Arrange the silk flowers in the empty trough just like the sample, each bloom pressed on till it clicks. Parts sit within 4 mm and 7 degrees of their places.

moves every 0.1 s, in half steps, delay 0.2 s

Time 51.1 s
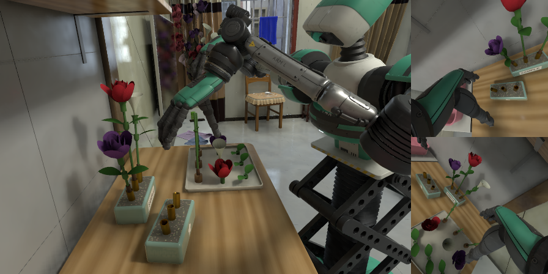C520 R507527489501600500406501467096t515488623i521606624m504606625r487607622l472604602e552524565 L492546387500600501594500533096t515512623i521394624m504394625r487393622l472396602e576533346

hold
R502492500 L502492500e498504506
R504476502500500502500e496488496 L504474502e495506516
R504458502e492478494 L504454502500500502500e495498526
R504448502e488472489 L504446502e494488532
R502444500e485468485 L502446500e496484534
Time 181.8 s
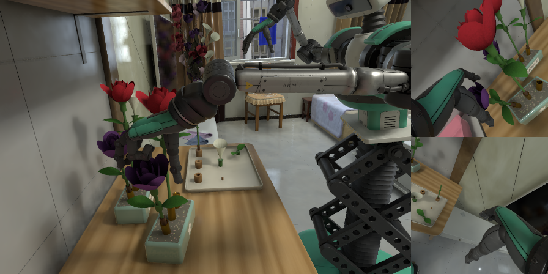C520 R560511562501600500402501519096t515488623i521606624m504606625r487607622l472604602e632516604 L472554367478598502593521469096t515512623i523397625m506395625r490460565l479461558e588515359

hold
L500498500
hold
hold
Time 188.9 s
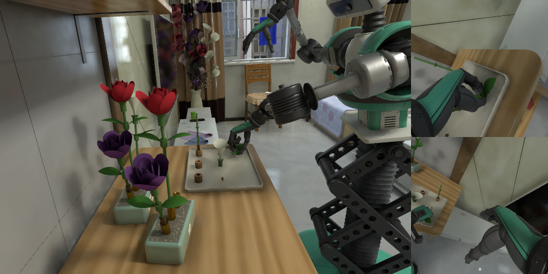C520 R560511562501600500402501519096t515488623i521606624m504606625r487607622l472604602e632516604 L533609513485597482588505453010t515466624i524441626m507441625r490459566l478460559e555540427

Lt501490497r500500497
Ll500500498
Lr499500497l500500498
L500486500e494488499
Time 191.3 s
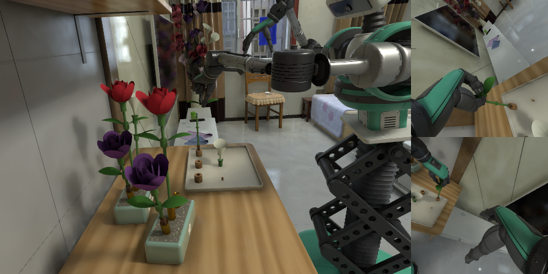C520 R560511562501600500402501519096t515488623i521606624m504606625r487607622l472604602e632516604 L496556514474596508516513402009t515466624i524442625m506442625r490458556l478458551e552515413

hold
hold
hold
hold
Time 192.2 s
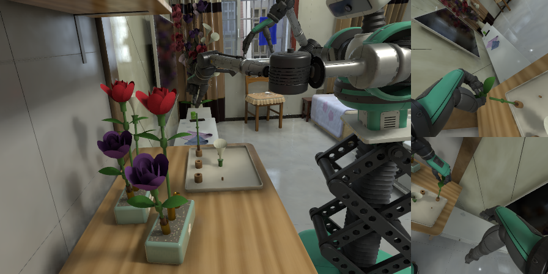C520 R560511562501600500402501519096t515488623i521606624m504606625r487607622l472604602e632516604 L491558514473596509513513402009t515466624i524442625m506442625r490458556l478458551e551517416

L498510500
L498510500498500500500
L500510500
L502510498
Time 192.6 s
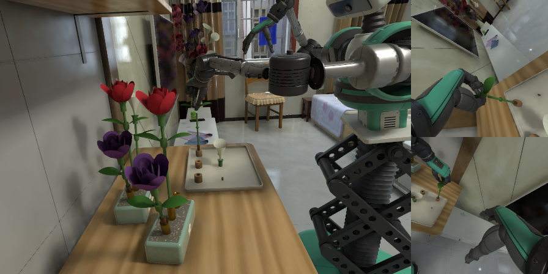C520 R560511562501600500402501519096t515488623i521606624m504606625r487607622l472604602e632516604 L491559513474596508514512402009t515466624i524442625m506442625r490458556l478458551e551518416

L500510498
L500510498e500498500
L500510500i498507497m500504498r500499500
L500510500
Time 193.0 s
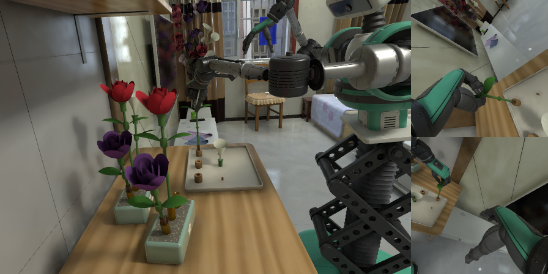C520 R560511562501600500402501519096t515488623i521606624m504606625r487607622l472604602e632516604 L491562513474596507514511402009t515466624i524442625m506442625r490458556l478458551e551519416

L502512500
L500510500
hold
hold
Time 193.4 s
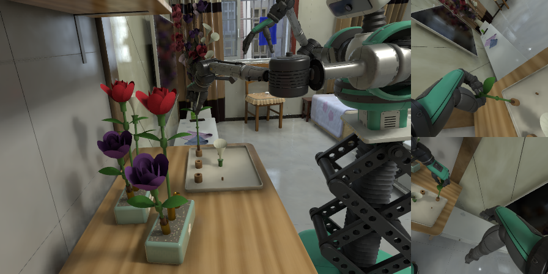C520 R560511562501600500402501519096t515488623i521606624m504606625r487607622l472604602e632516604 L491564513474596507513511402009t515466624i523442625m506442625r490457556l478458551e551519416

hold
hold
L500516500
L500534500
L502544500t500490498i499506499
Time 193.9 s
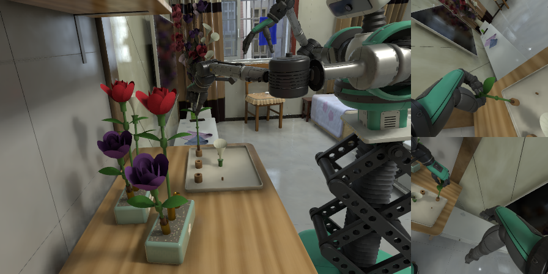C520 R560511562501600500402501519096t515488623i521606624m504606625r487607622l472604602e632516604 L491565513474596508513511402009t515466624i523442625m506442625r490457556l478458551e551520416

L500542500
L500538500
L500532500
L502518500
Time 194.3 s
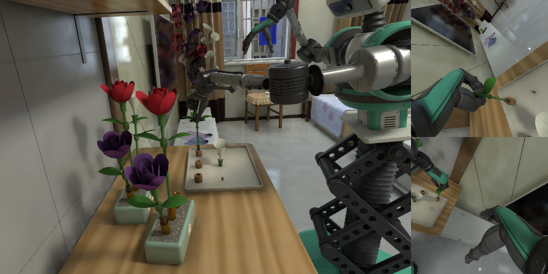C520 R560511562501600500402501519096t515488623i521606624m504606625r487607622l472604602e632516604 L491573513474596507513511402009t514466625i523442626m506442625r490457556l478458551e552523417

hold
L500500498
hold
hold
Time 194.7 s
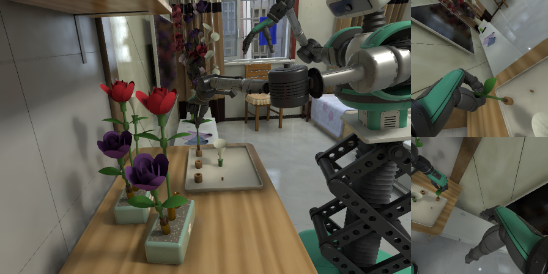C520 R560511562501600500402501519096t515488623i521606624m504606625r487607622l472604602e632516604 L491577513474596507513511402009t514466625i523442626m506442625r490457556l478458551e552526417

L500478500t501492497i499504498m500503499
L500456500t500497499i500502499m500501499e496474497
L500442500t500501500i500499500m500499500e497468495
L502442498t500501500i500499500m500499500e497472495
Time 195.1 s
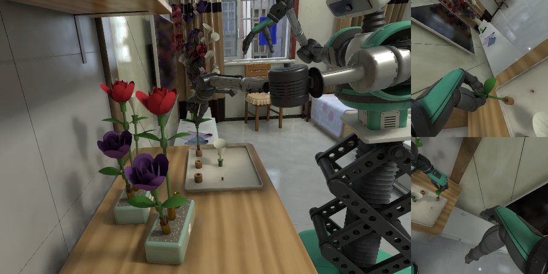C520 R560511562501600500402501519096t515488623i521606624m504606625r487607622l472604602e632516604 L491574513474596508514511402009t514466625i523442626m506442625r490457556l478458551e552525417

L507448493500498500500t500502500i500498500m500498500e500476488
L513458484500494500500t500502500i500497500m500497500e502478476
L520472473500484500500t500505500i500493500m500494500r500501501l500501501e507476457
L530486464500474502500t501509500i500489500m500489500r500503503l501502504e508474449
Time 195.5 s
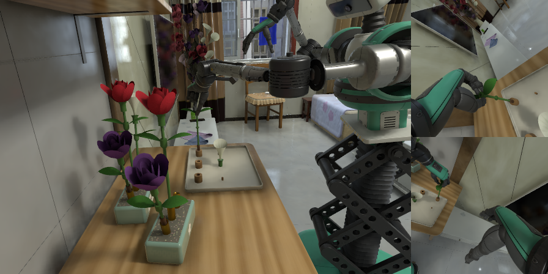C520 R560511562501600500402501519096t515488623i521606624m504606625r487607622l472604602e632516604 L492563512473596507515511402013t514468625i523440626m506440625r490457556l478458551e551519415

L530494466499466504500t501513500i500486500m500485501r500502506l500501503e509474453
L527500470499462504500t501516500i500484500m500483501r500501504l501502505e510478463
L526508474499462504500t500517500i500483500m500482500r500500503l500500503
L524512475499462504500t500517500i500483500m500483500r500500502l500500503
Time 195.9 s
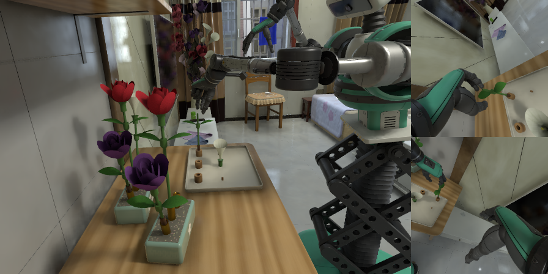C520 R560511562501600500402501519096t515488623i521606624m504606625r487607622l472604602e632516604 L497560505471596501533512406037t515479625i523427626m506426625r490460560l478459554e553514406

L522518477499462504500m500490500r500500502l500500502
L522518477499462504500r500500502
L522522479499460504500r500500502
L519524481499460504500r500500502l501500501
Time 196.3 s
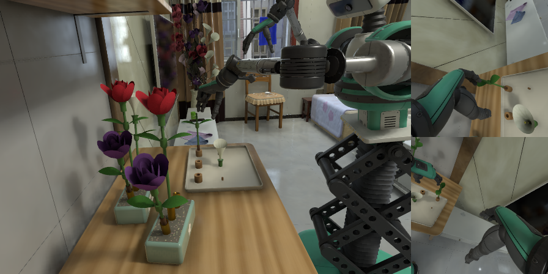C520 R560511562501600500402501519096t515488623i521606624m504606625r487607622l472604602e632516604 L502563500468595493557513419074t515497625i524408626m506408626r490460563l478460558e554513402

L519526483499462504500r500500502e496506515
L519528483499462504500
L517528484499462504500l500501501
L517530484499462504500
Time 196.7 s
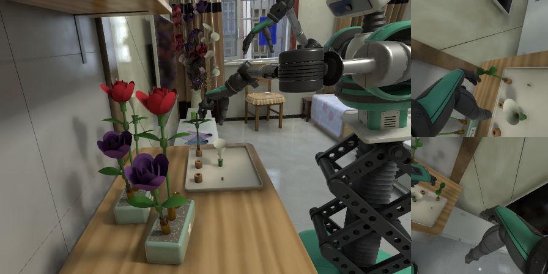C520 R560511562501600500402501519096t515488623i521606624m504606625r487607622l472604602e632516604 L506569495469594483579515440076t515499625i524408626m506408626r490460566l479460559e554515404

L517534482499464504500
L517538482499468504500
L514540486500480502500
L510538489500490502500e499512508
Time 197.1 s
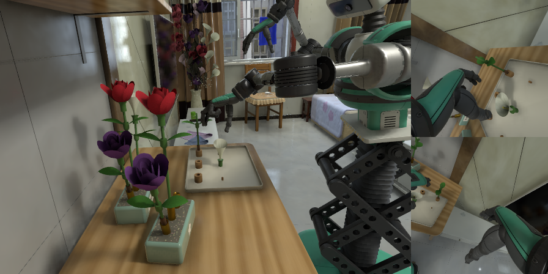C520 R560511562501600500402501519096t515488623i521606624m504606625r487607622l472604602e632516604 L510576491472593475591517462076t515499625i524408626m506408626r490460566l478461560e553520409

L505524493
hold
hold
hold
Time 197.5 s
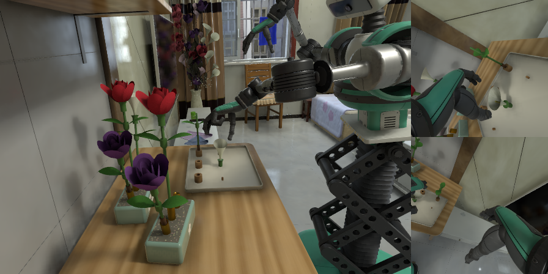C520 R560511562501600500402501519096t515488623i521606624m504606625r487607622l472604602e632516604 L511581489473593474593518467076t515499625i524408626m506408626r490460566l478461560e552522410

L504516503
L504534503498502498500
L504544503
L500544500
L500546500
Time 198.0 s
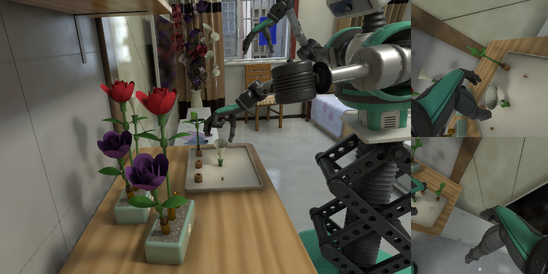C520 R560511562501600500402501519096t515488623i521606624m504606625r487607622l472604602e632516604 L512585490473593474592517466076t515499625i524408626m506408626r490460566l478461560e553523410

L500544498
L502536500
L500526500e501506508
L500514500
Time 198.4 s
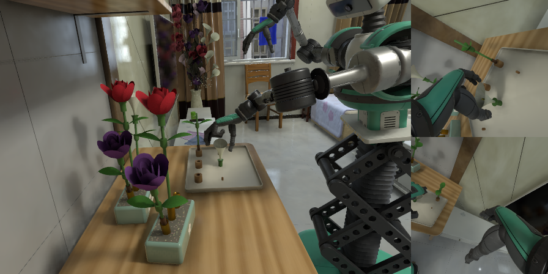C520 R560511562501600500402501519096t515488623i521606624m504606625r487607622l472604602e632516604 L512594490473593474592517466076t515499625i524408626m506408626r490460566l478461560e553528411

hold
hold
hold
Li500501500m500502500
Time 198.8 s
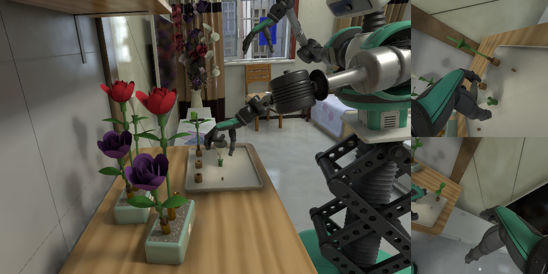C520 R560511562501600500402501519096t515488623i521606624m504606625r487607622l472604602e632516604 L512598490473593474592517466076t515499625i524408626m506408626r490460566l478461560e553529412

Lt500497500i500503500m500504500
Lm500505500
Li500503500m500505500
Lt500498500i500504500m500505500
Lt500497500m500505500
Li500504500m500505500
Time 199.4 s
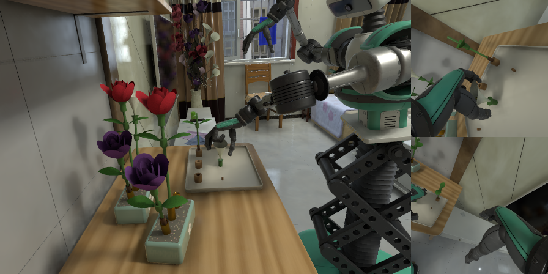C520 R560511562501600500402501519096t515488623i521606624m504606625r487607622l472604602e632516604 L512598490473593474592517466069t515496625i523411626m506414626r490460566l478461560e553529412

Lt500497500i500504500m500505500
Lt500497500i500504500m500506500
Li500504500m500506500
Lt500497500i500504500m500506500
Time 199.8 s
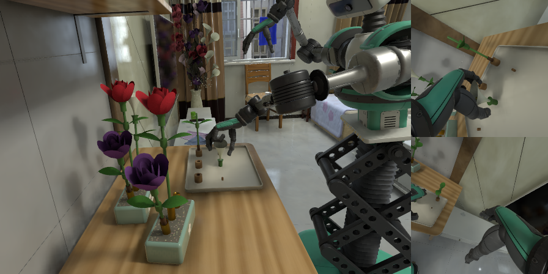C520 R560511562501600500402501519096t515488623i521606624m504606625r487607622l472604602e632516604 L512598490473593474592517466060t515493625i523416626m506420626r490460566l478461560e553529412

Lt500497500i500504500m500506500
Lt500497500i500505500m500506500
Lt500497500i500505500m500506500
Lt500496500i500506500m500506500
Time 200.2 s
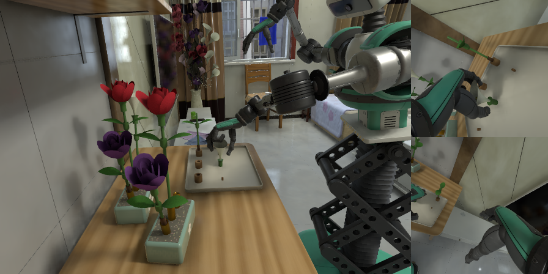C520 R560511562501600500402501519096t515488623i521606624m504606625r487607622l472604602e632516604 L512598490473593474592517466050t515489625i523421626m506428626r490460566l478461560e553529412

Lt500495500i500506500m500506500
Lt500495500i500506500m500506500
Lt500495500i500506500m500506500
Lt500494500i500506500m500506500
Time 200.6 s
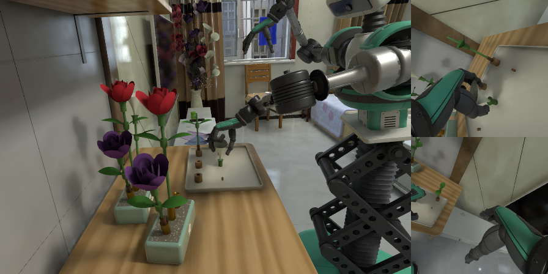C520 R560511562501600500402501519096t515488623i521606624m504606625r487607622l472604602e632516604 L512598490473593474592517466040t515486625i523427626m506434626r490460566l478461560e553529412

Lt500498499i500506499m500502499
Li500506500
Li500506500
hold
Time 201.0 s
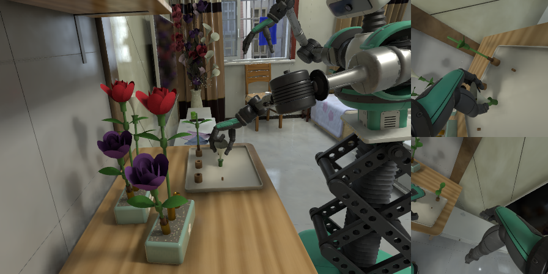C520 R560511562501600500402501519096t515488623i521606624m504606625r487607622l472604602e632516604 L512598490473593474592517466030t515482625i523436625m506438626r490460566l478461560e553529412

Li500506500
Li500506500
Li500506500
Lt500493500i500501499m500502499
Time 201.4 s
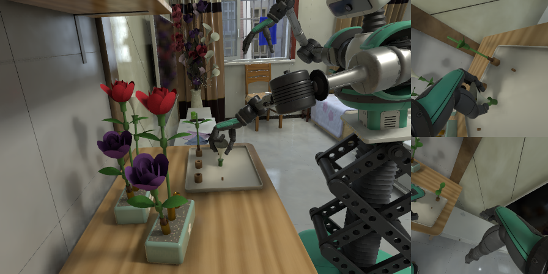C520 R560511562501600500402501519096t515488623i521606624m504606625r487607622l472604602e632516604 L512598490473593474592517466028t515483624i523441626m506438625r490460566l478461560e553529412

Lt501487499i499501499m500504499r500499498l501499498
Lt502484498i499501498m500505498r500500497
Li499503499l501500497
Lt501485497i499506498m500508497r500500497l501500497
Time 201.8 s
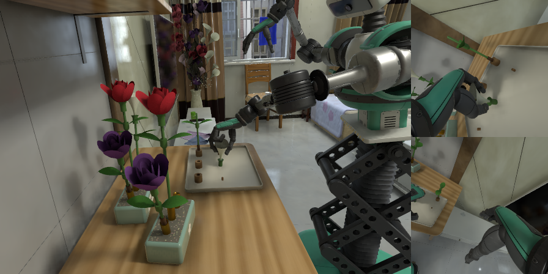C520 R560511562501600500402501519096t515488623i521606624m504606625r487607622l472604602e632516604 L512598490474593474592517466025t515482624i524444625m506439625r490460566l479461559e553529412

Lr500500497
Lr500500497l500500498
Li500504499r500500497l500500498
hold
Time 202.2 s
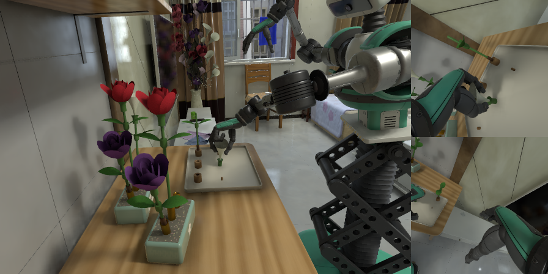C520 R560511562501600500402501519096t515488623i521606624m504606625r487607622l472604602e632516604 L512598490473593474592517466023t516480624i523445625m507439625r490460561l479460555e553529412

L500496500r500499497l500499498
L500476500
L498452502
L490428511500498500500r500499499l500499498
L483414520500496500500e492462513
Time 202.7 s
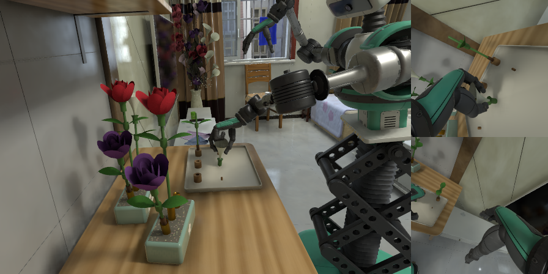C520 R560511562501600500402501519096t515488623i521606624m504606625r487607622l472604602e632516604 L512596490473593474592517466023t516480624i524445625m507439625r490459558l479460553e553528412

L480402525500494498500e493456521
L478400523501492496500m499508497r499499499e494456523
L473400528503490496500e495458532
L468406533503488496500e495462544
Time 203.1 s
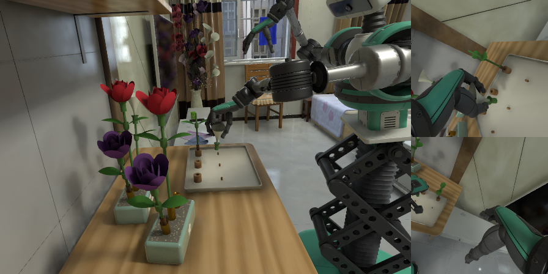C520 R560511562501600500402501519096t515488623i521606624m504606625r487607622l472604602e632516604 L509579493474593473593516468023t516480624i524445625m507439625r490459557l478459551e552521414

L463410545503490496500e497464556
L459416552503490496500e502466567
L457424556502490498500e506470576
L455430556502492498500e512472581
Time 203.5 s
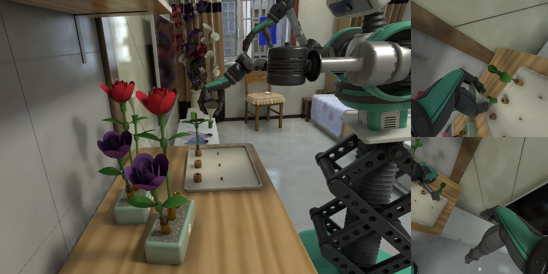C520 R560511562501600500402501519096t515488623i521606624m504606625r487607622l472604602e632516604 L502559500479594473596514475023t516480624i524445625m506439625r490458556l478459551e551513422

L460446550e514476575
L465464541500498500500
L475490528
L485506518
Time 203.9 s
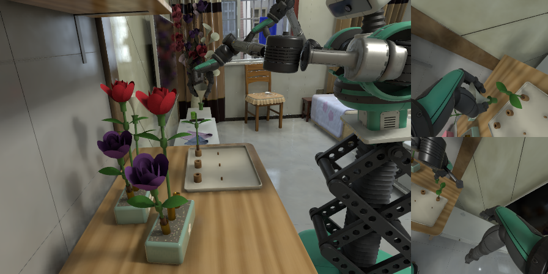C520 R560511562501600500402501519096t515488623i521606624m504606625r487607622l472604602e632516604 L492545513483595473598512481023t516480624i524445625m506439625r490458556l478459551e554506442

L493510507502500502500
hold
hold
hold
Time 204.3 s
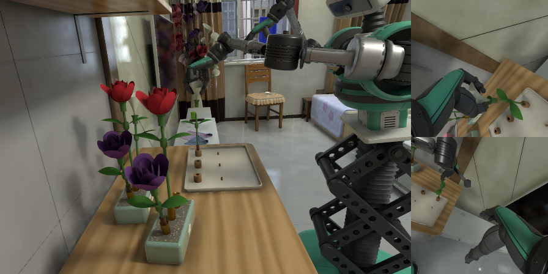C520 R560511562501600500402501519096t515488623i521606624m504606625r487607622l472604602e632516604 L490545516483595472598512482023t516480624i524445625m506439625r490458556l478459551e555507445

L500500500
L498504502498500500500
L498508502
L497510504498500498500
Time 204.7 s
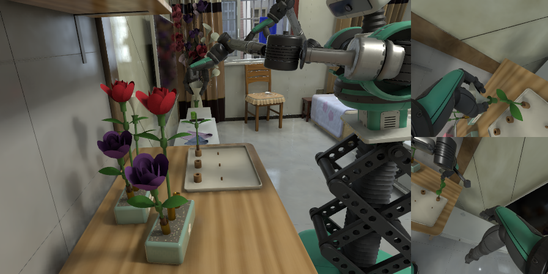C520 R560511562501600500402501519096t515488623i521606624m504606625r487607622l472604602e632516604 L489545516483595473598513482023t516480624i524445625m506439625r490458556l478459551e555507445

L495508503496500497500
L495508503
L498510502496500499500
L498510500
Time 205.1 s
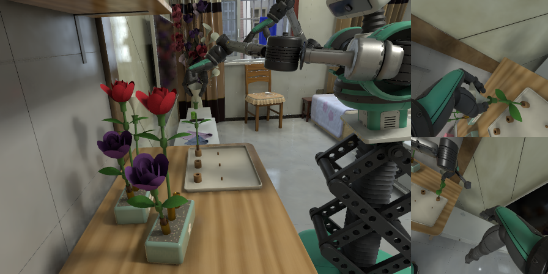C520 R560511562501600500402501519096t515488623i521606624m504606625r487607622l472604602e632516604 L488547517484594471598511481023t516480624i524445625m506439625r490458556l478459551e556508448

L498510500
L500510500
L500510500
L500510500
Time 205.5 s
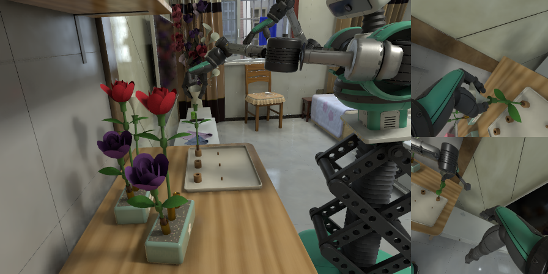C520 R560511562501600500402501519096t515488623i521606624m504606625r487607622l472604602e632516604 L488550517484594469598510481023t516480624i524445625m506439625r490458556l478459551e556509449

L500510500
L500510500
L500510498
L500512498
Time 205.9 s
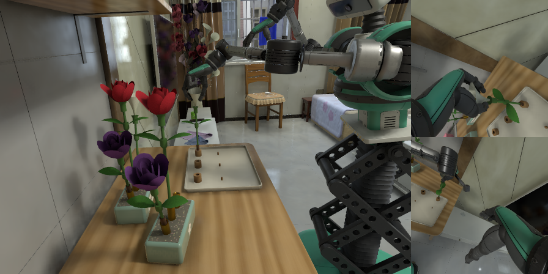C520 R560511562501600500402501519096t515488623i521606624m504606625r487607622l472604602e632516604 L488552517484594469598510481023t516480624i524445625m506439625r490458556l478459551e556510449

L502512500
L502510500
L500510500
L500498500
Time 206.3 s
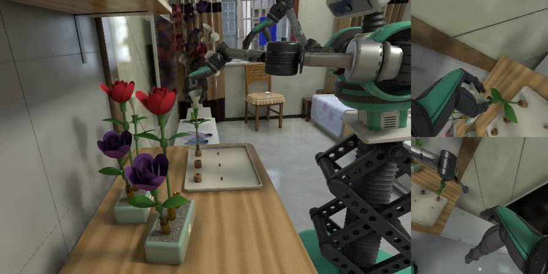C520 R560511562501600500402501519096t515488623i521606624m504606625r487607622l472604602e632516604 L488554517484594469598510481022t515480624i524445625m506439625r490458556l478459551e556511449

hold
L498496500t502488498i499502499m500509496r500499499
hold
hold
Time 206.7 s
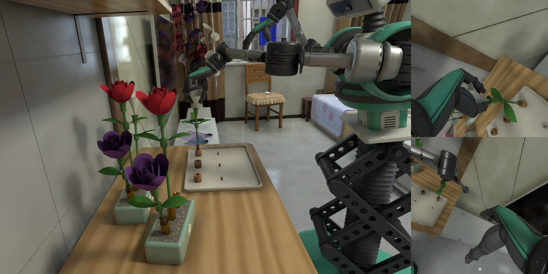C520 R560511562501600500402501519096t515488623i521606624m504606625r487607622l472604602e632516604 L488554517484594469598510481021t516478624i524446625m506439625r490458556l478459551e556511449

hold
L500500500
L500506500
L500510500
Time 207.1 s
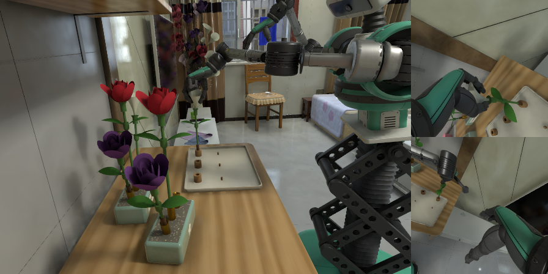C520 R560511562501600500402501519096t515488623i521606624m504606625r487607622l472604602e632516604 L488554517484594469598510481021t517478624i524445625m507440625r490457556l478459551e556511449

L500512500
L500514500
L500516498t500488498i500502500m499509497
L500514498i499504499
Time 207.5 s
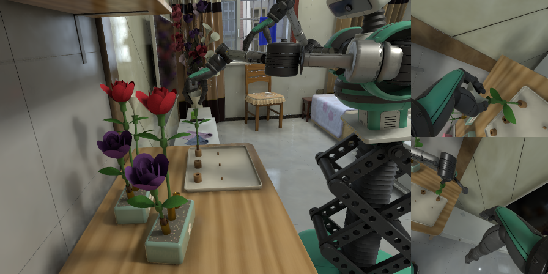C520 R560511562501600500402501519096t515488623i521606624m504606625r487607622l472604602e632516604 L488556517484594469598510481016t517476624i523447624m507441624r490457556l478459551e556512449

L500516498
L500520500i499504499m499508497
L500524500t499490498i500502500m499509497
L500528500
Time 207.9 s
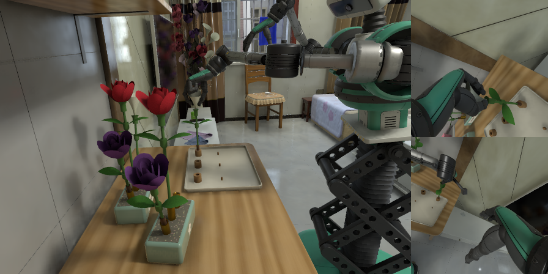C520 R561511562501600500402501519096t515488623i521606624m504606625r487607622l472604602e632516604 L488557517483594470598511481013t517474624i522450624m506442625r490457556l478459551e556513449

L498530500i500502499m500506498
L498502500500500498500
hold
hold
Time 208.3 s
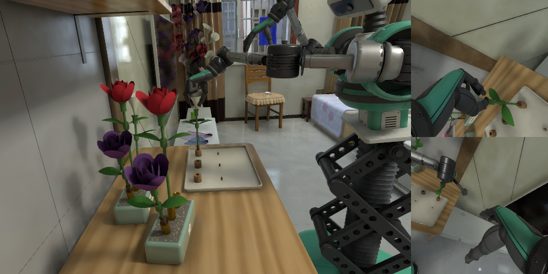C520 R561511562500600500402500519096t515488623i521606624m504606625r487607622l472604602e632516604 L489557517483594469598511481012t517474624i523451624m506443625r490457556l478459551e556513449

Lt499489498i500502500m499508498
hold
hold
hold
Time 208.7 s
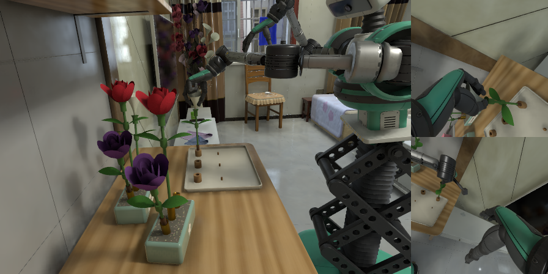C520 R561511562501600500402501519096t515488623i521606624m504606625r487607622l472604602e632516604 L488557517484594470598511481012t516474624i523452624m506443626r490457556l478459551e556513449

L500484498500500498500
L501462496
L500448490
L501452480
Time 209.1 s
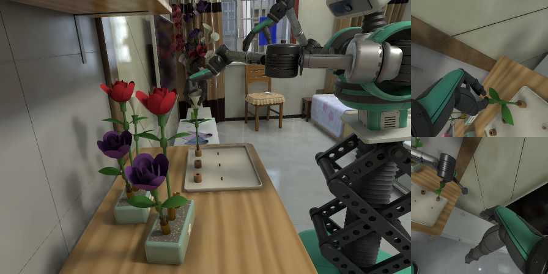C520 R560511562501600500402501519096t515488623i521606624m504606625r487607622l472604602e632516604 L488554517484594470598510482011t516474624i523452624m506443626r490457556l478459551e556512448

L501456454498502500500
L499460427496504499500t500489497m500508495
L497466404494506499500e483478402
L498472394492508499500
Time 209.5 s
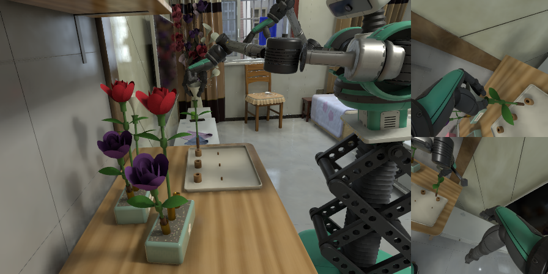C520 R560511563501600500402501519096t515488623i521606624m504606625r487607622l472604602e632516604 L488545510484594469598510480011t516474624i523452624m506443626r490457556l478459551e554509443

L501476393488508500500
L501480393486510500500
L500482395486512500500
L501482393488512498500e518490402
